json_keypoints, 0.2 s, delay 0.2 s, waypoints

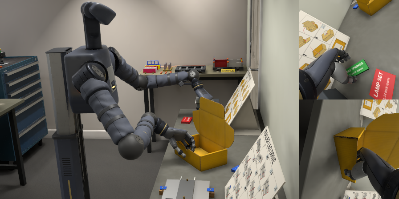R 447 -127 41, 47 -56 -68, 73 68 -6, 20, tips 15 29 124, 21 65 125, 5 64 125, -12 64 121, -27 66 109. L 549 380 59, 0 0 -100, -60 80 0, 64, tips 15 -7 124, 21 -86 125, 4 -86 126, -12 -87 122, -27 -89 109. Base. Camera 447 -1646 736, -9 96 -28, 100 8 -6
{"right": {"points": [390.6, -59.0, 122.3, 432.9, -140.4, 42.4, 462.0, -113.0, 40.0], "thumb": [15.0, 29.4, 124.1], "index": [20.6, 64.7, 125.0], "middle": [4.5, 64.1, 125.0], "ring": [-12.3, 64.2, 121.3], "little": [-27.3, 66.4, 109.2]}, "left": {"points": [548.7, 380.4, 179.4, 523.6, 413.8, 59.3, 573.8, 346.4, 59.4], "thumb": [15.1, -7.3, 124.5], "index": [20.7, -86.4, 125.2], "middle": [4.3, -86.3, 125.5], "ring": [-12.4, -86.7, 121.5], "little": [-27.2, -88.7, 109.3]}, "base": [0.0, 0.0, 0.000]}

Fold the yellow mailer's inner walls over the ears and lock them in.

{"right": {"points": [398.7, -67.0, 132.1, 433.7, -141.6, 42.5, 463.3, -114.6, 40.6], "thumb": [15.5, 29.1, 124.1], "index": [20.6, 64.8, 124.9], "middle": [4.5, 64.2, 125.0], "ring": [-12.2, 64.1, 121.4], "little": [-27.4, 65.7, 109.1]}, "left": {"points": [548.7, 380.0, 179.5, 523.7, 414.0, 59.4, 574.2, 346.1, 59.6], "thumb": [15.2, -7.4, 124.5], "middle": [4.3, -87.0, 125.7], "ring": [-12.4, -86.9, 121.5]}, "base": [-0.2, 0.0, 0.000]}
